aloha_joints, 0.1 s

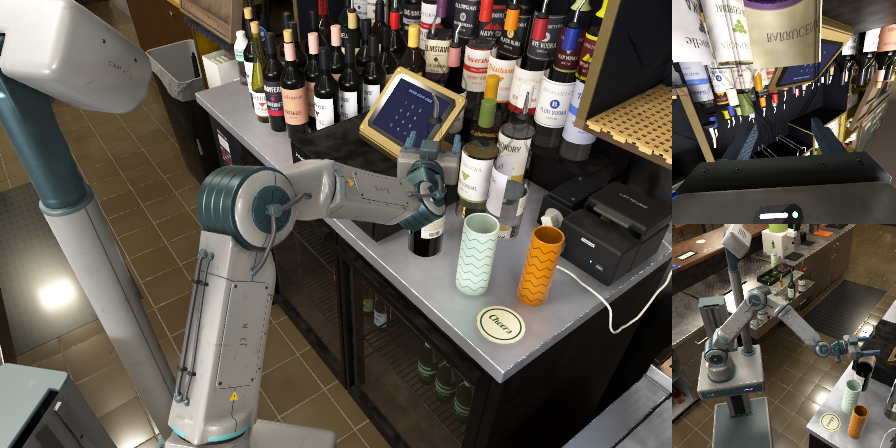R joints -92 36 -36 96 -31 -49 -137, 291 711 290, 8 100 -1, -100 8 -1, 77. Torso joints 558. Camera 294 -211 839, -18 75 -64, 98 19 -5
[-1.598, 0.629, -0.621, 1.668, -0.536, -0.852, -2.397, 0.70, 0.558]

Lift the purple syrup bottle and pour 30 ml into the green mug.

[-1.597, 0.642, -0.618, 1.652, -0.519, -0.857, -2.403, 0.70, 0.558]
